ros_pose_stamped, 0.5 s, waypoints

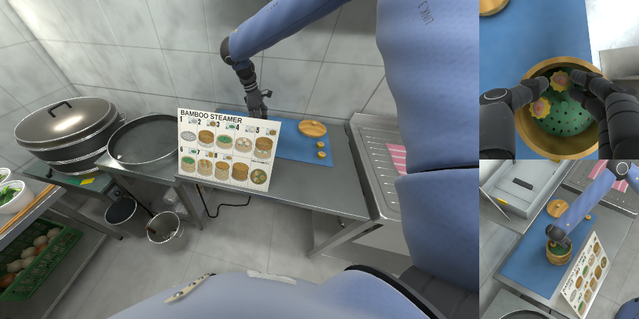R 801 -162 126, -16 -36 -92, -89 46 -2, 32, tips 0 -28 177, 15 27 178, -15 27 178. Base. Camera 137 -8 619, 66 -3 -75, -5 -100 0
pose: {position: {x: 0.8010, y: -0.1621, z: 0.1263}, orientation: {x: 0.507, y: -0.839, z: 0.113, w: 0.164}}
gripper: {position: 0.0321}
thumb: {thumb_x: 0.0000, thumb_y: -0.0281, thumb_z: 0.1767}
index: {index_x: 0.0152, index_y: 0.0265, index_z: 0.1783}
middle: {middle_x: -0.0152, middle_y: 0.0266, middle_z: 0.1780}
base: {forward: 0.0000, left: 0.0000, turn_left: 0.000}

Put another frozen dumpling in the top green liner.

pose: {position: {x: 0.7767, y: -0.2086, z: 0.1680}, orientation: {x: 0.538, y: -0.826, z: 0.092, w: 0.142}}
gripper: {position: 0.0318}
thumb: {thumb_x: 0.0000, thumb_y: -0.0279, thumb_z: 0.1767}
index: {index_x: 0.0152, index_y: 0.0263, index_z: 0.1782}
middle: {middle_x: -0.0152, middle_y: 0.0267, middle_z: 0.1780}
base: {forward: 0.0000, left: -0.0001, turn_left: -0.001}
